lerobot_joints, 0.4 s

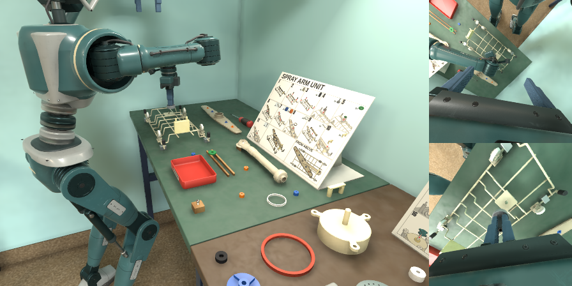R joints 94 26 -98 107 -89 83 -42, 406 -56 116, 0 -1 -100, 84 54 0, 9. L joints 141 3 -92 66 -42 111 -109, 351 -26 493, 0 2 -100, -1 100 2, 110. Torso joints 389. Base. Camera -358 -994 466, 68 60 -42, 66 -75 0
{"right_j1.pos": 94.0, "right_j2.pos": 25.7, "right_j3.pos": -98.2, "right_j4.pos": 106.7, "right_j5.pos": -88.6, "right_j6.pos": 83.1, "right_j7.pos": -42.3, "right_grip.pos": 8, "left_j1.pos": 141.2, "left_j2.pos": 3.2, "left_j3.pos": -92.5, "left_j4.pos": 65.7, "left_j5.pos": -41.9, "left_j6.pos": 110.6, "left_j7.pos": -109.1, "left_grip.pos": 100, "t1.pos": 389.3, "forward.pos": 0.0, "left.pos": 0.0, "turn_left.pos": 0.0}

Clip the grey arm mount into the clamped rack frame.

{"right_j1.pos": 91.9, "right_j2.pos": 21.3, "right_j3.pos": -98.9, "right_j4.pos": 102.7, "right_j5.pos": -90.5, "right_j6.pos": 81.5, "right_j7.pos": -41.6, "right_grip.pos": 0, "left_j1.pos": 141.3, "left_j2.pos": 3.2, "left_j3.pos": -92.5, "left_j4.pos": 65.7, "left_j5.pos": -41.9, "left_j6.pos": 110.6, "left_j7.pos": -109.1, "left_grip.pos": 100, "t1.pos": 389.4, "forward.pos": -0.3, "left.pos": -0.2, "turn_left.pos": 0.0}
